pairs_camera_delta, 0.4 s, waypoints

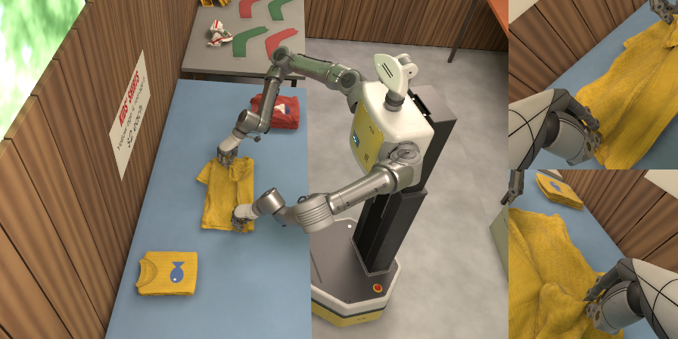R -116 -26 2081, -4 67 74, -84 38 -39, 0, tips 19 53 130, 27 64 136, 5 59 135, -12 54 131. L -45 223 1885, -4 67 74, 98 17 -10, 0, tips 20 -55 129, 27 -65 136, 6 -58 134, -11 -55 132. Base. Camera 1590, 4 -67 -74

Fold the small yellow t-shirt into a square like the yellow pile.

R: position x=-7 y=+13 z=+15 rotation rx=+0.0 ry=+0.5 rz=+1.1 thumb thumb_x=+4 thumb_y=+31 thumb_z=-20 index index_x=-7 index_y=-28 index_z=-14 middle middle_x=+0 middle_y=-14 middle_z=-7 ring ring_x=+0 ring_y=+0 ring_z=+0 | L: position x=-7 y=+5 z=+6 rotation rx=+0.0 ry=-0.1 rz=+0.1 thumb thumb_x=+3 thumb_y=-28 thumb_z=-18 index index_x=-7 index_y=+30 index_z=-14 middle middle_x=+0 middle_y=+11 middle_z=-5 ring ring_x=+0 ring_y=+0 ring_z=+0 | base forward=+0 left=+0 turn_left=+0.0
